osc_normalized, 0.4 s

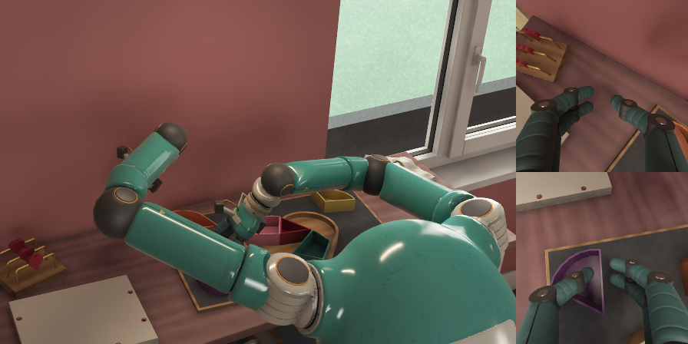R 447 201 62, 18 53 -83, 96 -27 3, 21, tips 0 -19 145, 12 19 146, -12 18 146. L 636 342 122, 38 35 -86, 50 -86 -13, 22, tips 0 20 145, 12 -19 147, -12 -19 147. Base. Camera -900 895 1211, 74 -43 -52, -48 -87 5

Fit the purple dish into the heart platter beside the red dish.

[0.002, 0.003, -0.110, 0.000, 0.000, 0.000, 0.88, 0.000, 0.027, 0.000, 0.000, -0.021, 0.000, 0.000, -0.026, 0.000, 0.000, 0.000, 0.000, 0.000, 0.000, 0.000, 0.65, 0.000, 0.000, 0.000, 0.000, 0.000, 0.000, 0.000, 0.000, 0.000, 0.000, 0.000, 0.000]
